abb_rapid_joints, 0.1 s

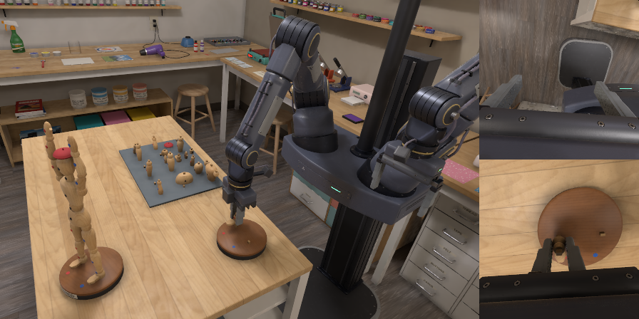R joints -38 62 -31 99 16 31 12, 456 -63 62, 0 0 -100, 10 99 0, 20. L joints 1 -14 0 137 -23 59 13, 240 256 265, 0 0 -100, 0 -100 0, 110. Torso joints 591. Base. Camera 923 499 707, -54 -66 -52, -80 60 7
T_ROB_R: MoveAbsJ [-38.1,62.3,-30.7,99.1,16.0,31.1,12.3], vmax, fine, tool0;
T_ROB_R: g_MoveTo 20.1;
T_ROB_L: MoveAbsJ [0.5,-14.0,0.4,137.4,-23.5,58.8,12.6], vmax, fine, tool0;
T_ROB_L: g_MoveTo 110.0;
Set_torso [591.5];
Set_base [0.0,0.0,0.0];

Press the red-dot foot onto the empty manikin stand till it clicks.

T_ROB_R: MoveAbsJ [-37.5,63.2,-30.3,99.0,16.3,30.1,12.4], vmax, fine, tool0;
T_ROB_R: g_MoveTo 0.0;
Set_base [0.0,0.2,0.0];
